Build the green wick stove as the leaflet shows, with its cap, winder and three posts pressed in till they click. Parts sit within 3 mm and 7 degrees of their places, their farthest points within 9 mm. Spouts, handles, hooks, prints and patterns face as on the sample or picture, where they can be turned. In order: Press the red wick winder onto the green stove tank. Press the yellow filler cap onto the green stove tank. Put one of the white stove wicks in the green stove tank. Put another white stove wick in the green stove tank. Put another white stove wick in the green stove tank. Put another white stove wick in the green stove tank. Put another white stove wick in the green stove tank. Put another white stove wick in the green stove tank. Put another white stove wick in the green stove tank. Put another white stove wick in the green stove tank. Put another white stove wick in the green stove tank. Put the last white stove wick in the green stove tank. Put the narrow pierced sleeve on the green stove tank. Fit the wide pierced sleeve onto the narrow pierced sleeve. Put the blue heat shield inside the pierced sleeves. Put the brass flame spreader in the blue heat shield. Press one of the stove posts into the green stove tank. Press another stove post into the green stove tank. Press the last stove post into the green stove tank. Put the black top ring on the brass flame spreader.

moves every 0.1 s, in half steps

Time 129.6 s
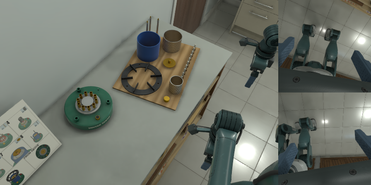C554 R621697411500600501543500590110e693655398 L565703328500600500543500590110e546662257

hold
B500499501
B501496503
B503491506
B504485509
B505481512
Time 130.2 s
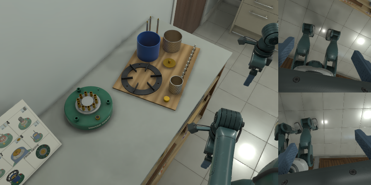C554 R619697414500600501542499591110e692655402 L564703330500600500542500591110e547662259

B507477514
B508474517
B509470519
B509468521
B510465522
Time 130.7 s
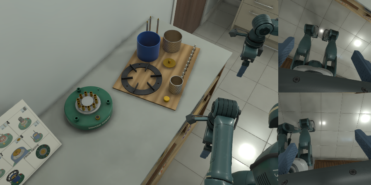C554 R614697426500600501536499593110e687655419 L564703340500600500536500593110e552662267

B511463524
B512462525
B512462525
B512462525
B511462525
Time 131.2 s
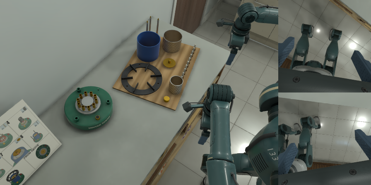C554 R604697444500600501527500596110e678655443 L563703353500600500527500596110e557662279

B511463524
B510464523
B510466521
B509469520
B508473518
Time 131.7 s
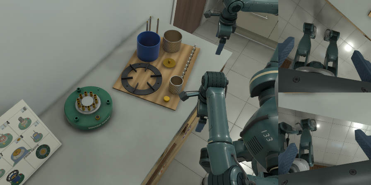C554 R595697459500600500519500598110e668655464 L561703365499600500519500598110e561662291

B507477516
B506480513
B505484510
B503489507
B502494504
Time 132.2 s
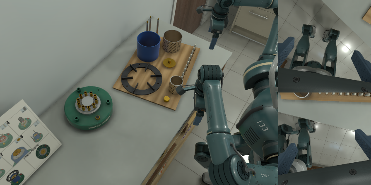C554 R589697467500600500515500599110e662655475 L559703371500600500515500599110e562662297

hold
B500498501
B500496502
B502493504
B503492505
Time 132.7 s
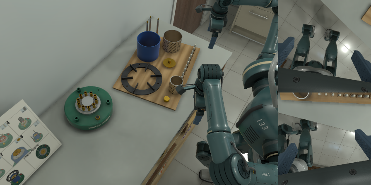C554 R588697468500600501514500599110e661655477 L559703372499600500514500599110e563662299

B503491506
B502491506
B502491506
B502491505
B502493504
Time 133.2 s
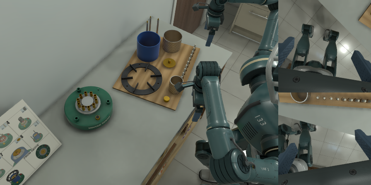C554 R585697472500600500512500599110e658655483 L558703375499600500512500599110e564662302

B501496503
hold
hold
B500499500
hold
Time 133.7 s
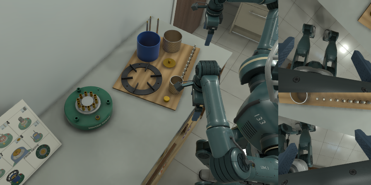C554 R584697472500600501512500599110e657655484 L558703376499600500511500599110e564662303

B501498501
hold
B501498501
B500497501
B500496502
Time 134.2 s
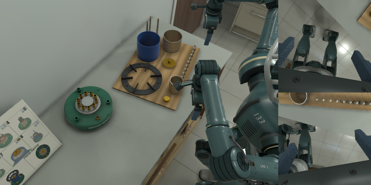C554 R584697473500600501511499599110e657655485 L558703377499600500511500599110e564662303

B501497502
B501497503
B501496503
B501495503
B501495502
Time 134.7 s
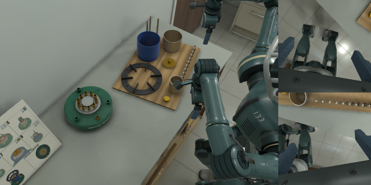C554 R582697475500600501510500599110e655655487 L558703378499600500510500599110e564662305

B501496503
B501496503
B502495503
B502494503
B502494504
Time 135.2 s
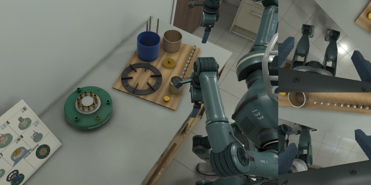C554 R581697476500600501509500600110e654655490 L557703379499600500509500600110e564662306

B501495504
B501495503
B501495503
B501494503
B501494504
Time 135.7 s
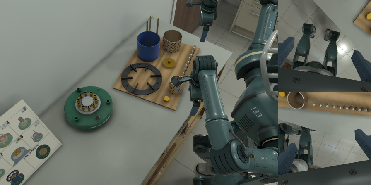C554 R579697479500600500508500600110e652655493 L557703382499600500508500600110e565662308

B502495503
B502495503
B501495503
B501495503
B501496503
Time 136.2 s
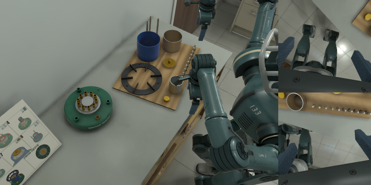C554 R578697481500600500507500600110e650655496 L556703383499600500507500600110e565662310

B501496503
B501496503
B501496502
B501497502
B501497502
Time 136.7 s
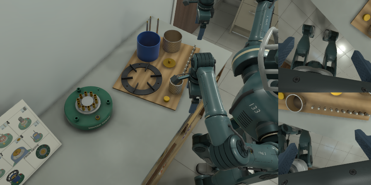C554 R576697482500600500506500600110e649655498 L556703385499600500506500600110e565662311

B501497502
hold
B500498501
hold
B500499501
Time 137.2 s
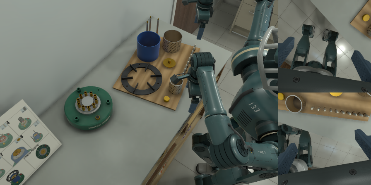C554 R575697483500600500505500600110e648655499 L555703385499600500505500600110e566662312

hold
hold
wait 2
R500500503
R500500508499504501500
R500500520499508504500
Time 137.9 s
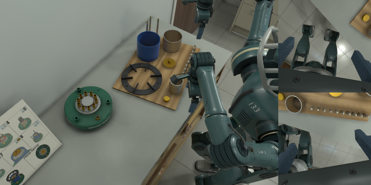C554 R575697484499600500506500600110e648656499 L555703385499600500505500600110e566662312

R499500533497512509500
R499502547494518511500
R499508558492522511500e519544527
R499514566492526511500e517552531
R498520574492528511500e516558532
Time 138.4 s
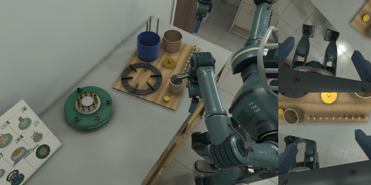C554 R575698497490599495523507597110e653665505 L555703385499600500505500600110e566662312

R496528578489530511500e513564532
R494538578487530510500e504572532
R489550576489530509500e496576533
R481558571489530506500e486578531
R472564562490528501500e475576528
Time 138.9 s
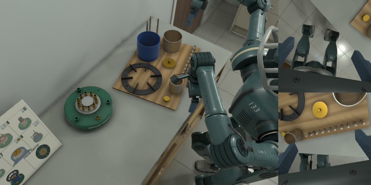C554 R573709516479597489547520586110e653684513 L555703385499600500505500600110e566662312

R464568554492524500500e461574526
R455568543494522497500e453568522
R448564533496520496500e444558517
R441558523500516494500e436546513
R436548516504514493500
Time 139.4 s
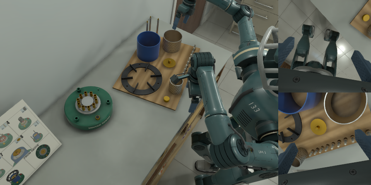C554 R560726527479597487563523574110e640701518 L555703385499600500505500600110e566662312

R434536510510512493500
R435526506511512494500e431516499 Le499500501
R438514503514510494500e435502495
R439502505518510496500e439490493 Le500498500
R445496502518508496500e443488489
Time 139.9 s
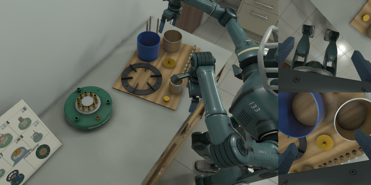C554 R544732529485599499571511569110e622704518 L555703385499600500505500600110e566661312

R456488505517506497500e453488490
R465484505516506498500e462486490
R470486504514506500500e472484492
R477486503511504500500
R486490503507502499500
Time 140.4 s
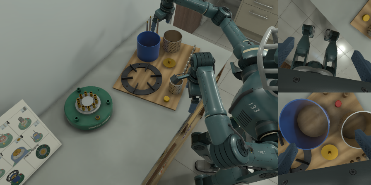C554 R535729530487598513575501566110e612701516 L555703385500600500505500600110e566662312

hold
hold
R500500500
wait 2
R501490504 L496502504501504501500
R502482513500498500460 L492506511503510506500
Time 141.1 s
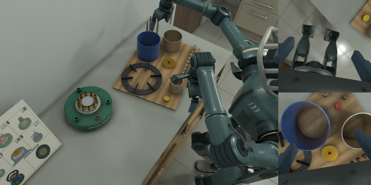C554 R534727530487598515575500566110e611700515 L555703385499600500506500600110e566662312

R502494527499490501460 L483510523507518510500
R505516541496478501460 L479514533510524513500
R508542561493470501460 L473516538513528515500
R506558573493464501460 L472516540513530518500
R509566573493464501460 L472516540513532518500
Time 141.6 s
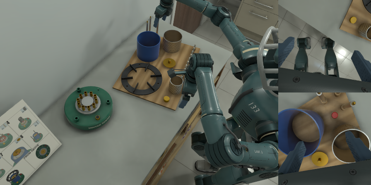C554 R535733543484598507560504580072e612702516 L549707394488599511528493596110e563665314

R508564564494468500468 L473516541513532518500
R505554541497480500500 L473518541513532518500
R502540518 L473516541513530518500
R500522506 L472516540514530517500e489518503
L473516541514532517500
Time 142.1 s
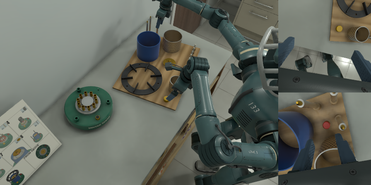C554 R536746552484599502547506588040e610704515 L542711404478594526555490583110e560671316

L473516541513532518500
L473516541513532518500
L473514541514530517500
L475516540514530517500
L476514541513530518500
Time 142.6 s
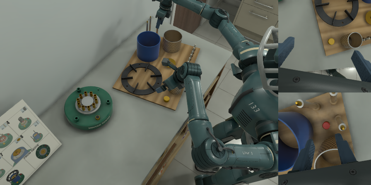C554 R536746552483599502547506588040e611704515 L535715415474586544578492562110e556678317

L476514541513532518500
L476514541513530518500
L479514536513526515500
L485510527509520511500
L489504517506514508500
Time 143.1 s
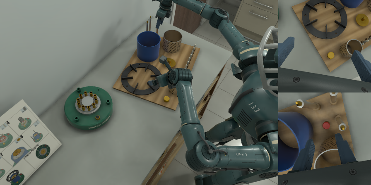C554 R536746552483599502547506588040e611704515 L530718424474577558591498542110e553687319

hold
L500500503
hold
hold
R499516499
R499534499500502503500
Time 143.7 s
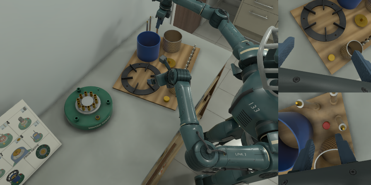C554 R536747552483599502547506588040e611704515 L529719426475576560593500538110e553687319

R499550499499502504500
R500558497497502506500
R499556499
R497548500
R496544499
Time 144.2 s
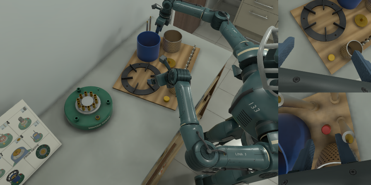C554 R536761552481598501548509587040e613708516 L529719426475576560592500538110e553687319

R496544499
R496544501
R496542501e491506497
R497542500e494504497
R497540500
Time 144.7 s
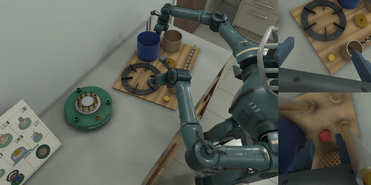C554 R535772552480598501548509587040e611710515 L529719426475576560592500538110e553687319

R497536500
R497528500500500500460
R497518500
hold
R500502500
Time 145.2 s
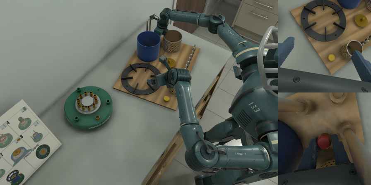C554 R534778552481598501548508587024e610712515 L529719426475576560592500538110e553687319

R500502500
hold
R500498500
R501484501
R503468500
R504450499
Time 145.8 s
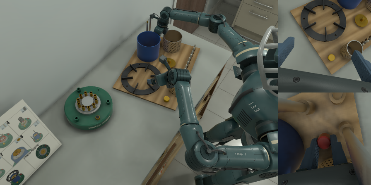C554 R534776552480598501548508587023e611711515 L529719426475576560592500538110e553687319

R506442500
R506436500
R506436497
R507432493
R506426483
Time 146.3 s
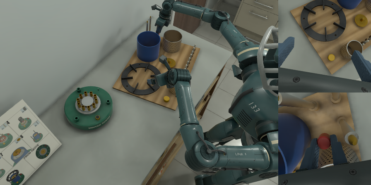C554 R536759551480598501548509587023e614707516 L529719426475576560592500538110e553687319

R511420463501500499500
R509418445
R481430437504500499500
R446450438e455482486
R416474443503498497500
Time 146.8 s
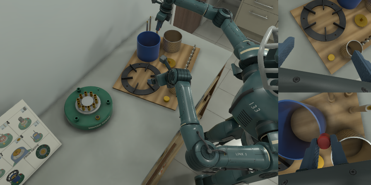C554 R534741539481598503548506587023e613703516 L529719426475576560592500538110e553687319

R409488458
R425498471501500499500
R450500482
R476500493 L500500500
hold
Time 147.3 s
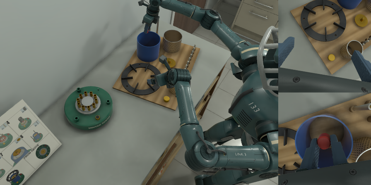C554 R516739531482598505548505588023e597701509 L529719426475576560592500538110e553687319

hold
hold
B500502500
B498508500
B497516500
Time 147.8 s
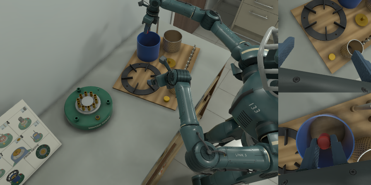C554 R516739530482598504548505588023e597701508 L529719425475576560592500538110e553687318

B495523500
B494529500
B493532499
B494532499
B494528499
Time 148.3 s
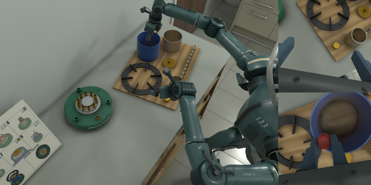C554 R519739513482598505548505588023e600701494 L531719408475576560593500538110e555687303

B495523500
B497516500
B499508500
B501504500
B505506500
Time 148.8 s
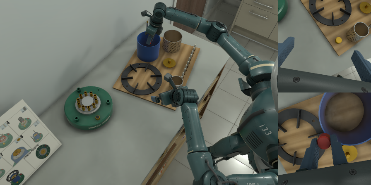C554 R520739507482598505548505587023e601701486 L532719402475576560593500538110e556687296

B509512500
B513519500
B517526499
B520530499
B522533499
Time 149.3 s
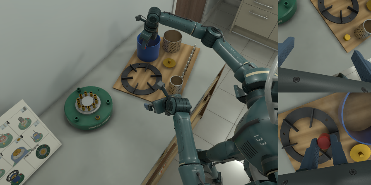C554 R511739496482598505548505587023e593701476 L523719391475576560593500538110e548687286

B523535500
B524537499
B525537499
B524536499
B522533500
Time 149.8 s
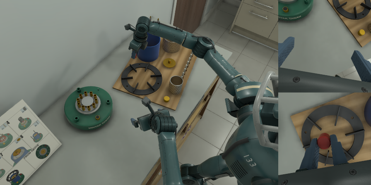C554 R498739478482598505549505587023e580701458 L509719373475576561593500537110e535687268

B520530500
B518526499
B514521499
B510516500
B506510500
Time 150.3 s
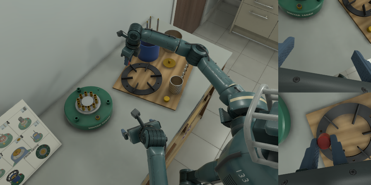C554 R490739467482598505549505587023e571701445 L501719362475576561593500537110e525687255

B504504500
B511502500
B526505500
B540509499
B546510499
